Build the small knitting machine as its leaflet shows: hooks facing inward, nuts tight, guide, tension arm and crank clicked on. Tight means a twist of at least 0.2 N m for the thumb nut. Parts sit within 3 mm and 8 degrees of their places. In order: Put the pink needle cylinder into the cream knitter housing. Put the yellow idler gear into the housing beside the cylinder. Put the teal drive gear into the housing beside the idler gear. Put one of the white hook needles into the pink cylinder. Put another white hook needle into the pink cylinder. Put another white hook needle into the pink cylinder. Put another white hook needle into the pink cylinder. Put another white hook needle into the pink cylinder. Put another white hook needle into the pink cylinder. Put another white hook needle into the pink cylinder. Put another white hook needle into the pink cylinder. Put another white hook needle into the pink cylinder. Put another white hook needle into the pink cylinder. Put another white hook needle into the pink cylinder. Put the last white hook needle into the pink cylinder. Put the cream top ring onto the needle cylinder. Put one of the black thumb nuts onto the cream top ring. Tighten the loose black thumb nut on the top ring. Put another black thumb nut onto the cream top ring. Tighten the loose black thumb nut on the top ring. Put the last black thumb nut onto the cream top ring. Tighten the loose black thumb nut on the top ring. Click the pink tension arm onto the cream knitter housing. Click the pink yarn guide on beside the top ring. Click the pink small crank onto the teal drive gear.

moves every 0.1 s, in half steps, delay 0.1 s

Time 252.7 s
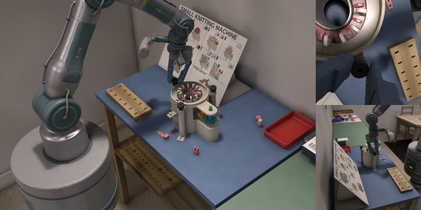C539 R496756594482598504403482518024e445634550

R508496513500620500500
R512496510502620500500
R513496508502620498500
R515496506500618498500
R516496502500616500500
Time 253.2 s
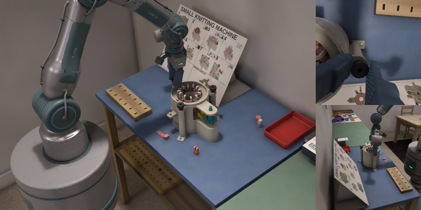C539 R498756597495598518474482595024e442631545

R516496500500612498500
R516496496500606498500
R513496494500602498500
R511496492500600498500
R511496490500600498500
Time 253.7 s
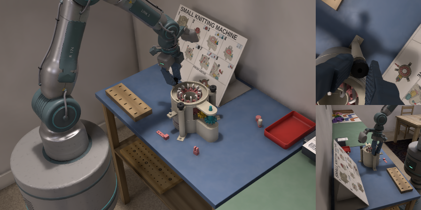C539 R501756596511598515559482579024e437629545

R508496489500600500500
R506496487500602500500
R504496485500602500500
R502496486500598500500
R500496488500588500500
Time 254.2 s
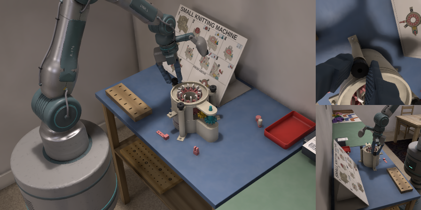C539 R503756593518598499598482490024e436629548

R499496490500564500500
R499496494500530500500
hold
hold
R504496497500498500510
R507494495500494500508
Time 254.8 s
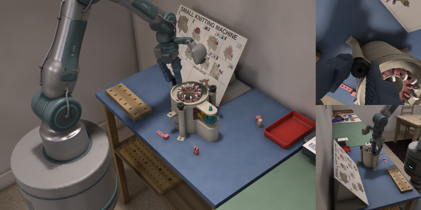C539 R502756592516598493587482454024e437630550

R508494499500470500500
R505496503498442500500
R500498510498416500500
R498498514500402500500
R496498513502396500500
